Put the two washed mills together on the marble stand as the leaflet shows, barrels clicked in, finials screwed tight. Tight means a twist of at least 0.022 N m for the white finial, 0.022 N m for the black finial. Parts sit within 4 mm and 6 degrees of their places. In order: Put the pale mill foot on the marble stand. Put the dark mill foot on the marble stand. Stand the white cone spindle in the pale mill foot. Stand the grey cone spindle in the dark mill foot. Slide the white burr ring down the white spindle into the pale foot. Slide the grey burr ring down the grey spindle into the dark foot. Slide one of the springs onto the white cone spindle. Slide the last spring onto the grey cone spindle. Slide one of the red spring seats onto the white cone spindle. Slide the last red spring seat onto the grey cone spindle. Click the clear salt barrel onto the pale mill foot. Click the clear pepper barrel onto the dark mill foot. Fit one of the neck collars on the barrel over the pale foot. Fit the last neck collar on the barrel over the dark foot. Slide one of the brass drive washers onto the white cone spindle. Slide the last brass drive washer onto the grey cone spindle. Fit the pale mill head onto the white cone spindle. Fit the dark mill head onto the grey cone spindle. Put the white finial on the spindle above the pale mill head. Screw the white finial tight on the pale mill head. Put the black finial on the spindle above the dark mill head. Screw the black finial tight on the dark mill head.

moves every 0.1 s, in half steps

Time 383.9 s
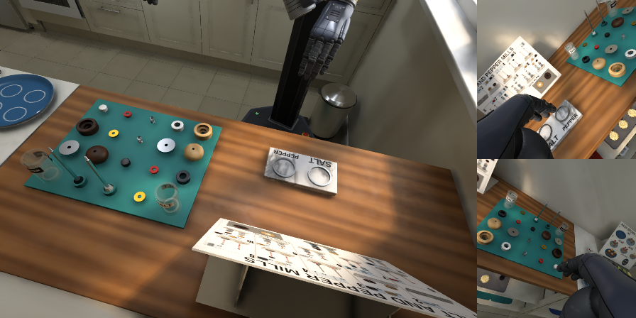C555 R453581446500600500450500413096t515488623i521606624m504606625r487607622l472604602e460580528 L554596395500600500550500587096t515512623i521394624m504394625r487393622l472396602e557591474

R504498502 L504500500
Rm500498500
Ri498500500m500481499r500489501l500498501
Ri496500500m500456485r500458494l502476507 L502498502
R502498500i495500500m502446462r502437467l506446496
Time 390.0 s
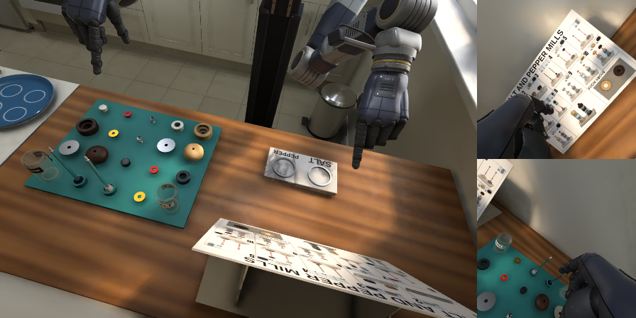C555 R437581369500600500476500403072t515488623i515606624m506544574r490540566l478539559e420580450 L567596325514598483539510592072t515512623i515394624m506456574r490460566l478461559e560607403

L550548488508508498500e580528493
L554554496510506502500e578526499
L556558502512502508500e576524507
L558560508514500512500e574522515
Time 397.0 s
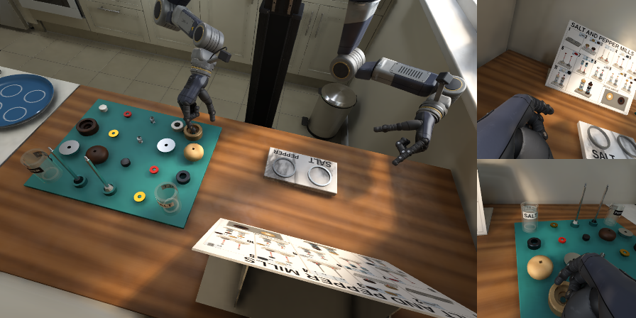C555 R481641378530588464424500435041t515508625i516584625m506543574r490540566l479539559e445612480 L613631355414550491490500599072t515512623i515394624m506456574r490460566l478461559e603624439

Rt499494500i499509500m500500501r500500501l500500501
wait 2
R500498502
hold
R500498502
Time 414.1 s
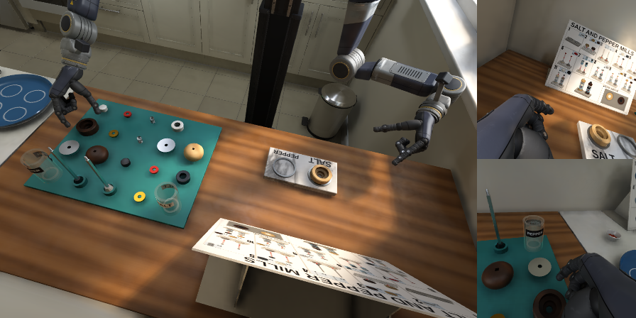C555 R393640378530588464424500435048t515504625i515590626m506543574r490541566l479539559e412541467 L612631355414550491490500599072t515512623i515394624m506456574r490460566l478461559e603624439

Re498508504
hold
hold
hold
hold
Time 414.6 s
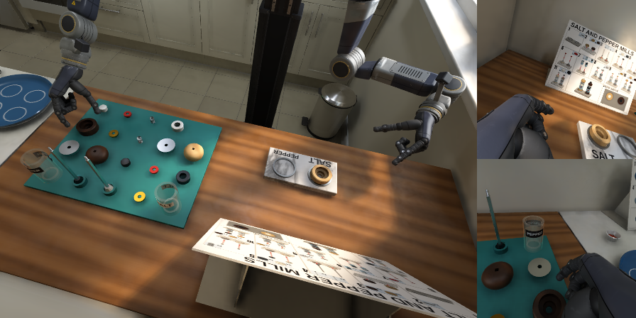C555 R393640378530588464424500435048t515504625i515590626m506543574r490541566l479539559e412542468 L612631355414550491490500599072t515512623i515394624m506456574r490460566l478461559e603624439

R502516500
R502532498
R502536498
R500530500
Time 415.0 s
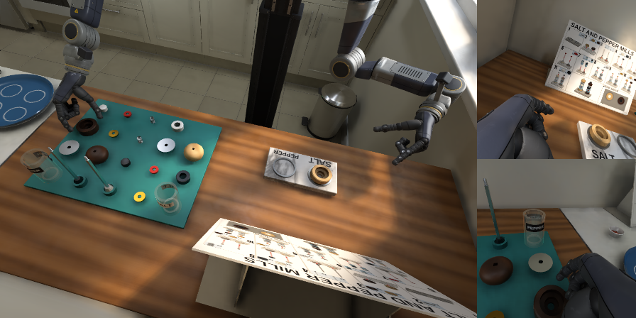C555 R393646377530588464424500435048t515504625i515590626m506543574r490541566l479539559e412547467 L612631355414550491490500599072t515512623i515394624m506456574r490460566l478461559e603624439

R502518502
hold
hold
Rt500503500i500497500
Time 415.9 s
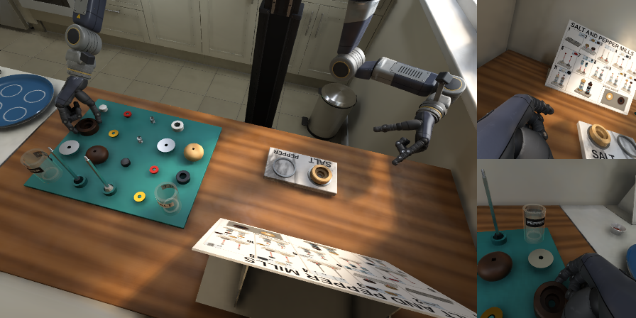C555 R393648377530588464424500435035t515512624i515581626m506543574r490541566l479539559e411550467 L612631355414550491490500599072t515512623i515394624m506456574r490460566l478461559e603624439

Rt501512499i501488499m500500497r500500497l500500497
Rt501513499i501488498m500500497l501500497
Rt501516498i501485498m500500497r500500497
Rt501516498m500500497r500500497l501501498
Rm500500497l500500498
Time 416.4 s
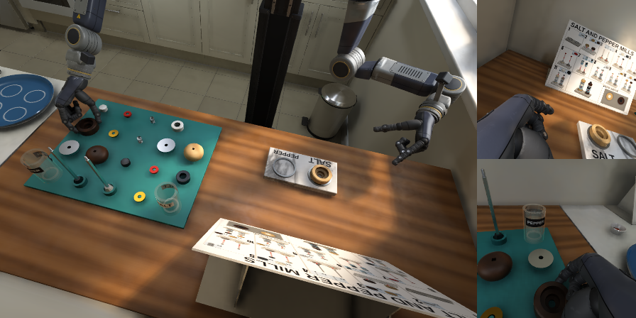C555 R393648377530588464424500435033t515513624i515579625m506544570r490541561l479539556e411550467 L612631355414550491490500599072t515512623i515394624m506456574r490460566l478461559e603624439

Rm500500497r500500497l500500498
Ri502485498m500500497l500500498
Rm500500497r500501497l500501498
hold
Rm500501497l500501499
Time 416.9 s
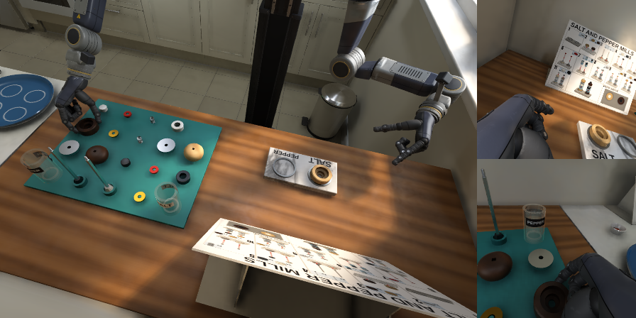C555 R393648377530588464424500435033t515513624i515580625m506544565r491541558l479540552e411550467 L612631355414550491490500599072t515512623i515394624m506456574r490460566l478461559e603624439

Rr499501499l500501499
Re498504502
hold
Rr500501499l500501499e498504502
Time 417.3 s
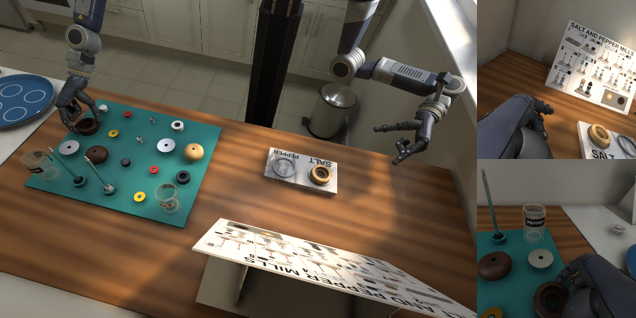C555 R393648377530588464424500435034t515513624i515580625m506545563r490542557l478541552e411551468 L612631355414550491490500599072t515512623i515394624m506456574r490460566l478461559e603624439

hold
Re500508506 Le498502500
hold
hold
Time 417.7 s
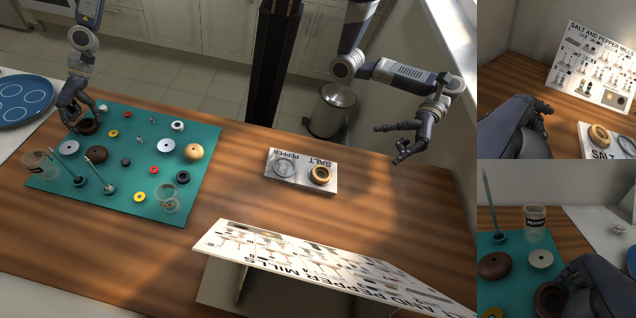C555 R393648377530588464424500435034t515513624i515580625m506545563r490543556l478542551e411552469 L612631355414550491490500599072t515512623i515394624m506456574r490460566l478461559e603624439

hold
hold
R506478500500500498500
R514456498
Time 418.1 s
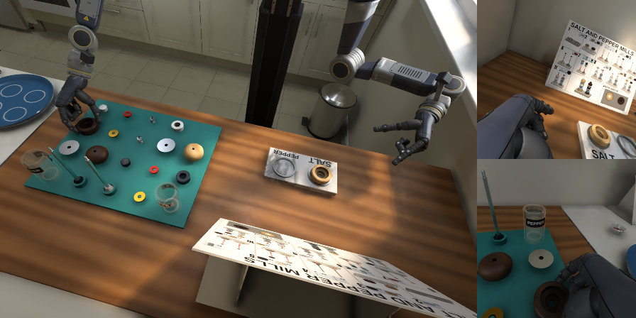C555 R393648377530588464424500435034t515513624i515580625m506545563r490543556l478542551e411550469 L612631355414550491490500599072t515512623i515394624m506456574r490460566l478461559e603624439

R538446494
R566450490498500500500
R588466487e508452474
R600482483e504480478
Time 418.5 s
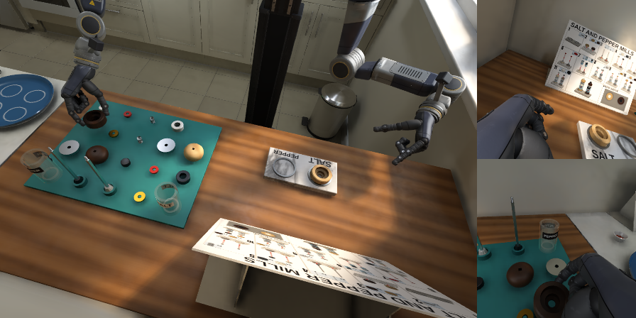C555 R406637375531588463424500435034t515513624i515580625m506545563r490543556l478542551e413537465 L612631355414550491490500599072t515512623i515394624m506456574r490460566l478461559e603624439

R604492483e502498478
R604496483e498518484
R604496483e496536488
R604496483e494548490
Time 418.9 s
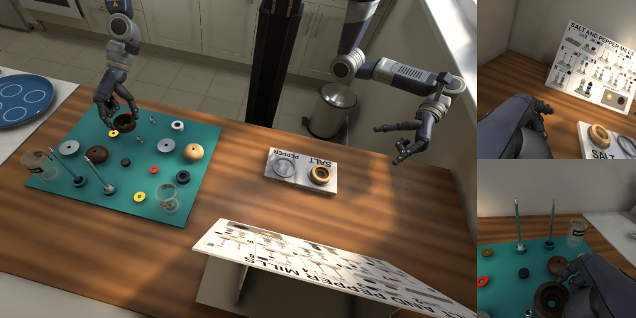C555 R429636371531588464424500435034t515513624i515580625m506545563r490543556l478542551e413540462 L612631355414550491490500599072t515512623i515394624m506456574r490460566l478461559e603624439

R606496483e498548474
R606496483e504540454
R604496481e510536440
R604494481e519534428
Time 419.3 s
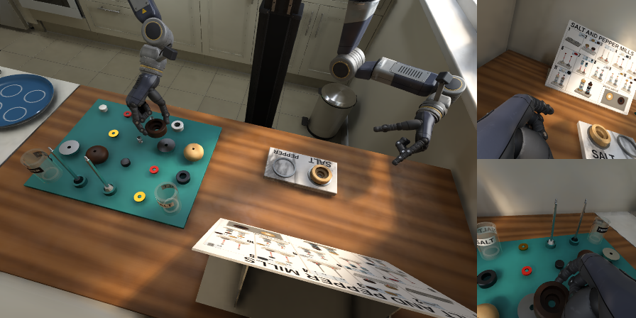C555 R449635368531588464424500435034t515513624i515580625m506545563r490543556l478542551e413549453 L612631355414550491490500599072t515512623i515394624m506456574r490460566l478461559e603624439

R604496483e523536426
R604496483e531536420
R604496483e539534416
R604496483e545536418
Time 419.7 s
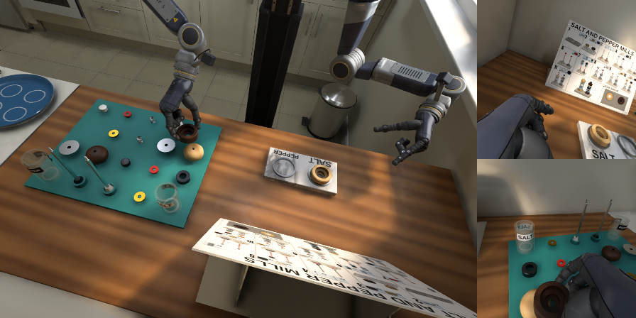C555 R475635363531588464424500435034t515513624i515580625m506545563r490543556l478542551e420557436 L612631355414550491490500599072t515512623i515394624m506456574r490460566l478461559e603624439

R602498481e555536418
R602502479e563536420
R602504479e573534423
R602506479e579534429
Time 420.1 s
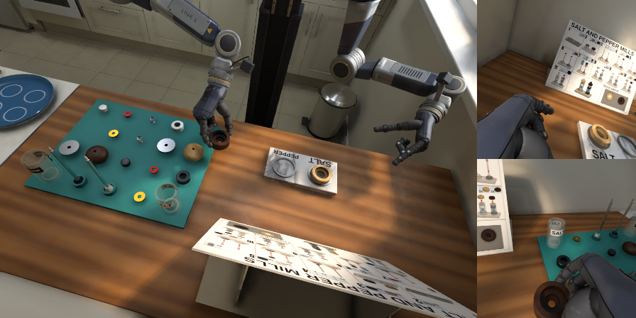C555 R497635358531588464424500435034t515513624i515580625m506545563r490543556l478542551e433564418 L613631355414550491490500599072t515512623i515394624m506456574r490460566l478461559e603624439

R602508477e582532437
R600510477e586530445
R594510477e586524453
R584510479e580520463
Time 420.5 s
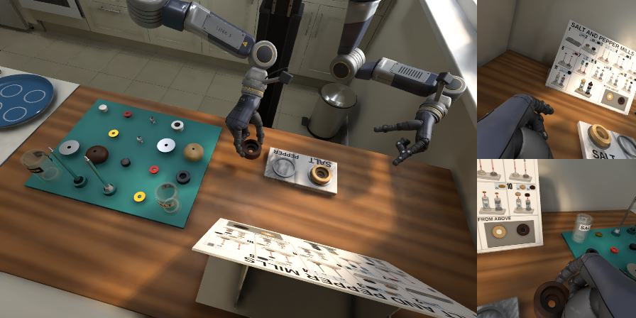C555 R519637353531588464424500435034t515513624i515580625m506545563r490543556l478542551e452571406 L613631355414550491490500599072t515512623i515394624m506456574r490460566l478461559e603624439

R566506484e564514474
R546504490e546510484
R522500496e524504492
R506500500
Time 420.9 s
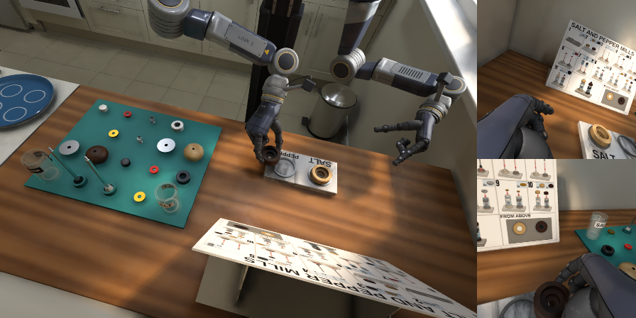C555 R530639350531588464424500435034t515513624i515580625m506545563r490543556l478542551e463573402 L613631355414550491490500599072t515512623i515394624m506456574r490460566l478461559e603624439

R498498502
hold
hold
hold
hold
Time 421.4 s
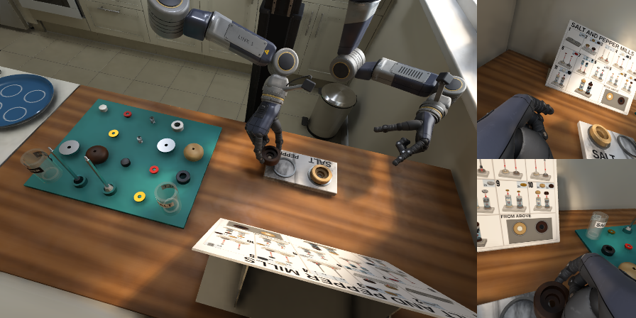C555 R530639350531588464424500435034t515513624i515580625m506545563r490543556l478542551e463573402 L613631355414550491490500599072t515512623i515394624m506456574r490460566l478461559e603624439

hold
R496498504
hold
hold
hold
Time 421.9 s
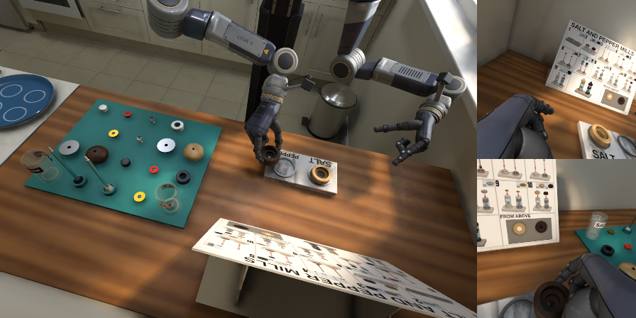C555 R530639350531588464424500435034t515513624i515580625m506545563r490543556l478542551e462573402 L613631355414550491490500599072t515512623i515394624m506456574r490460566l478461559e603624439

R516500496502500498500
R534502492506500494500
R544504488506500492500
R546506488506500492500e538504490
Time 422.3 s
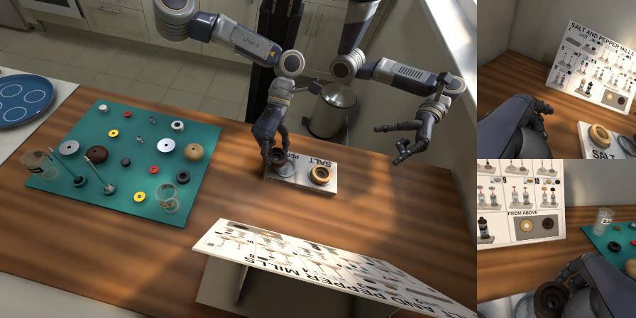C555 R536639348534588467424505435034t515513624i515580625m506545563r490543556l478542551e467575401 L613631355414550491490500599072t515512623i515394624m506456574r490460566l478461559e603624439

R536514492506500494500e532504492
R524520494504500494500e520508498
R510520498502500494500
R500514500
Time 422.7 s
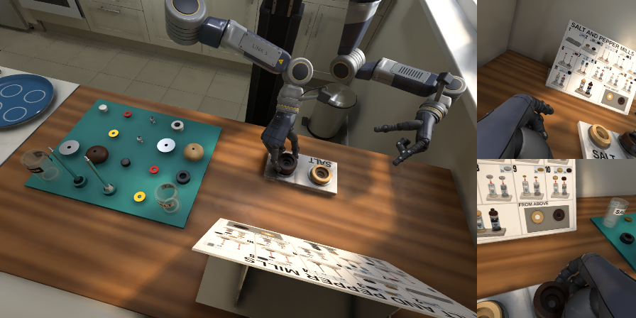C555 R543643346538588470424511436034t515513624i515580625m506545563r490543556l478542551e472576400 L613631355414550491490500599072t515512623i515394624m506456574r490460566l478461559e603624439

R494506500
R492500498
hold
R496500500500500502500
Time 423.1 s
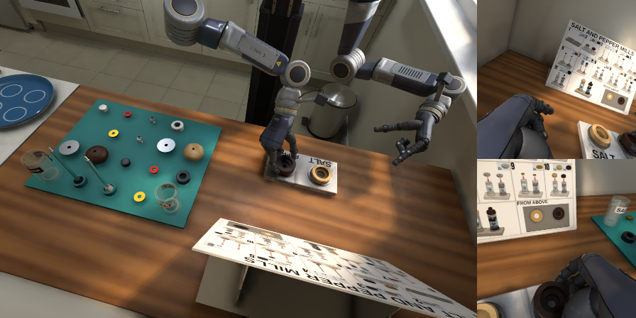C555 R542644346538587470424511436034t515513624i515579625m506545563r490543556l478542551e471577401 L613631355414550491490500599072t515512623i515394624m506456574r490460566l478461559e603624439

R500502504496500506500
R502502504492500508500
R502504506490500510500
R504506506492500510500
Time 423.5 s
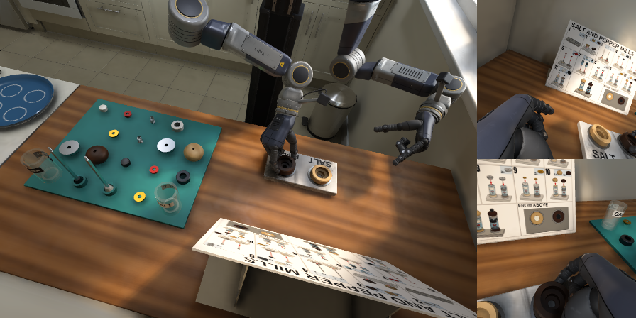C555 R542645346533588466424504435034t515513624i515579625m506545563r490543556l478542551e474577400 L613631355414550491490500599072t515512623i515394624m506456574r490460566l478461559e603624439

R502504504496500506500
R500500502498500502500
R500500502
hold
Rt501512499i501489499
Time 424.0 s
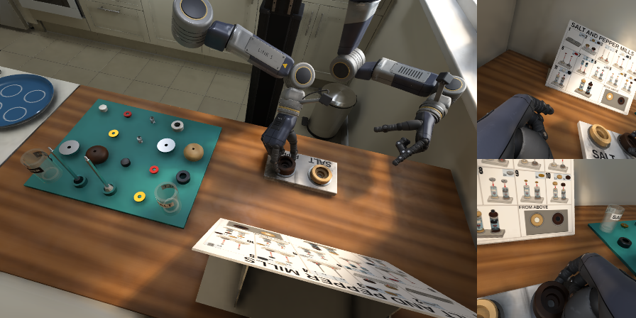C555 R542646346531588464424500435035t515512624i515581626m506545563r490543556l478542551e476577400 L613631355414550491490500599072t515512623i515394624m506456574r490460566l478461559e603624439

Rt500504500i500496500
Rt500499500i500501500
Rt500498500i500502500
Rt500497500i500503500
Rt500496500i500504500
Rt500493500i500508500m500499505r500500503l500498504
Ri500506500m500498507r500499504l500499503
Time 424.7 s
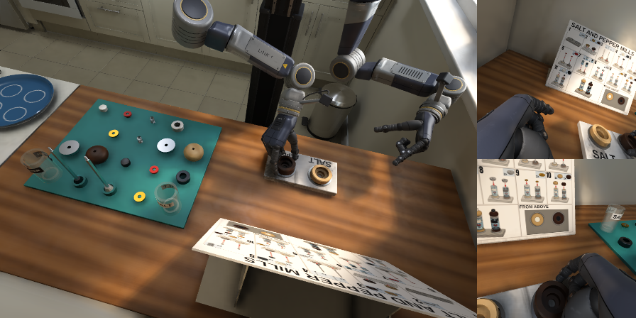C555 R542646346531588464424500435045t515506624i515588626m506544566r490542558l478541553e476577400 L613631355414550491490500599072t515512623i515394624m506456574r490460566l478461559e603624439

Rm500499507r500498507l501498505
Rm500500506l500500503
Rm500501504r500501503l500500503
Rr500500502l500500502
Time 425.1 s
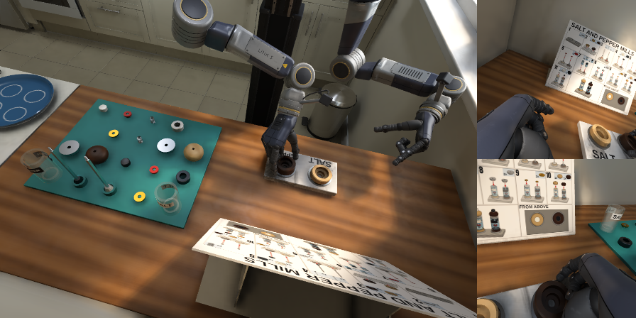C555 R542646346531588464424500435048t515503624i515589626m506543573r490541563l478540557e476577400 L613631355414550491490500599072t515512623i515394624m506456574r490460566l478461559e603624439

Rm500500501r500500502
Rm500500501
Rr500499501l501500501
hold
Re496524510
Rl500499501e492550524
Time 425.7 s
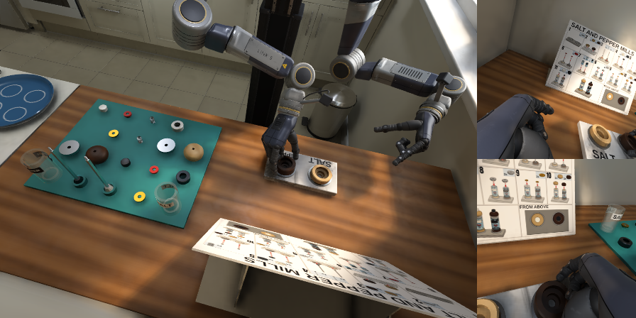C555 R542646346531588464424500435048t515503624i515589626m506544574r490540566l479540559e475579401 L613631355414550491490500599072t515512623i515394624m506456574r490460566l478461559e603624439

R500500504e494562532
Re498560534
Re502560536
Re506558540
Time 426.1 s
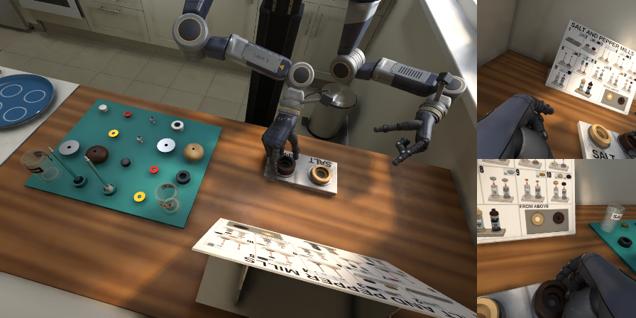C555 R542646346531588464424500435048t515503624i515590626m506544574r490540566l479539560e475592408 L613631355414550491490500599072t515512623i515394624m506456574r490460566l478461559e603624439

R498498502e508548536
Re506526520
hold
hold
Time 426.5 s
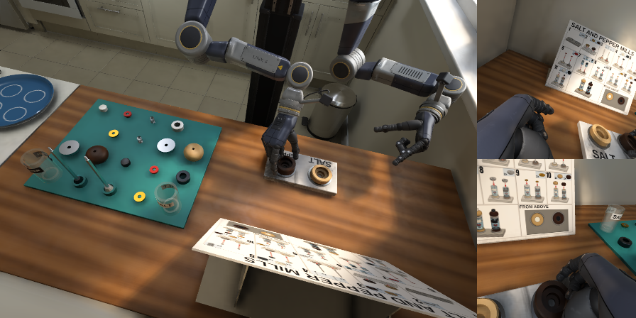C555 R542646346531588464424500435048t515503624i515590626m506544574r490540566l479539560e476599413 L613631355414550491490500599072t515512623i515394624m506456574r490460566l478461559e603624439

R492482500
R480464498
R456454496
R434452492t500504500i500497500
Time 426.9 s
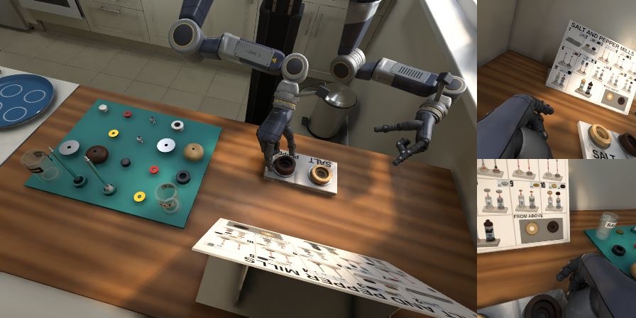C555 R536638345531588464424500435048t515504624i515589626m506544574r490540566l479539560e471598414 L613631355414550491490500599072t515512623i515394624m506456574r490460566l478461559e603624439

R416456487t500512500i500489500e434488514
R406464487500498500500t500512500i500489500e428486519
R402468485502490504500t500511500i500489500e424486527
R402470485504484508500t500509500i500488500e426480529
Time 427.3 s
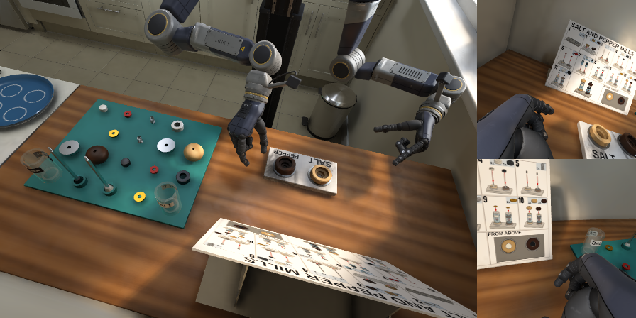C555 R515631342531589466427499432027t515517624i515576626m506544574r490540566l479539560e456596418 L613631355414550491490500599072t515512623i515394624m506456574r490460566l478461559e603624439

R404470485506480508500t500509500i500488500e428474531
R404470483506480508500t500509500i500494500e432472533
R402468483504480508500t500500499i500497500e436468532
R402468483504478508500t500504499i501492498m500500499r500500499l500500499e440466532
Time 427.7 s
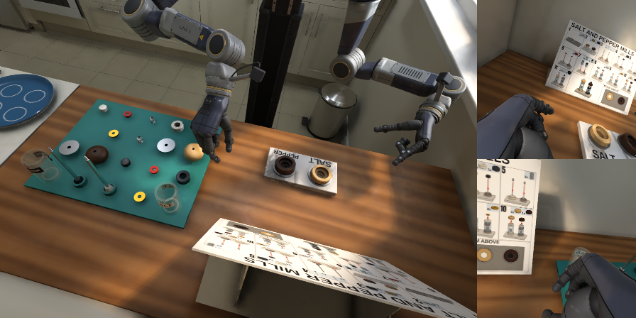C555 R494624338530592475439498421016t515524624i515567626m506544574r490540566l479539560e440590425 L613631355414550491490500599072t515512623i515394624m506456574r490460566l478461559e603624439

R402470483506478508500t499500500i500498500m500500501r500500501l501500500e446464532
R402470483506480508500t500506500i500495499m500500499r500500499l500500499e454460528
R404470485504480508500t501510498i501491498m500500497r500500497l500500498e460460524
R404470485504480508500t500501500i499500500m500500501r500501500l500500501e464460522
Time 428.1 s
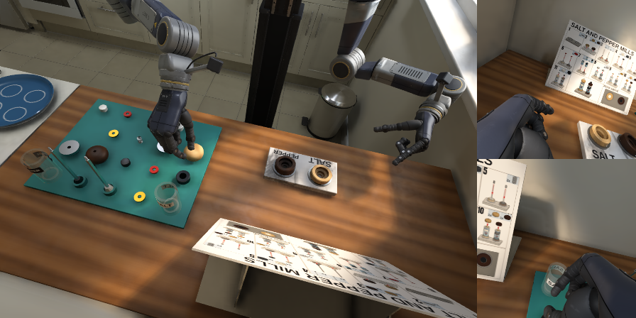C555 R473618334527595483452498412003t516532623i516558624m506544572r490540564l478539558e430581432 L613631355414550491490500599072t515512623i515394624m506456574r490460566l478461559e603624439

R404468483506480510500t500498501i499506501m500500502r500500502
R404468483506478510500r500500502
R404470485504478508500
R404470485504480508500i500501500
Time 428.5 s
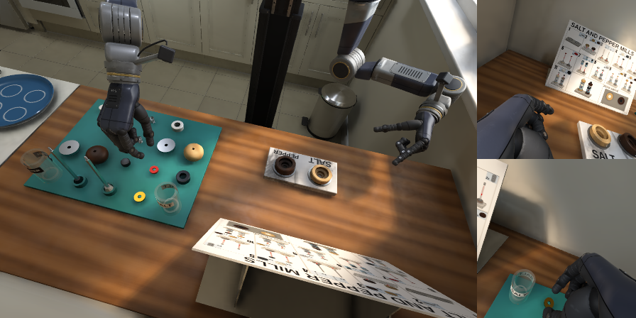C555 R452612330523597491466499406011t515528625i515565625m506544575r490540566l479539560e424574435 L613631355414550491490500599072t515512623i515394624m506456574r490460566l478461559e603624439

R404470485504482508500e492468494
R406470485504484506500e496468490
R408476485e502478486
R414488487e506490486
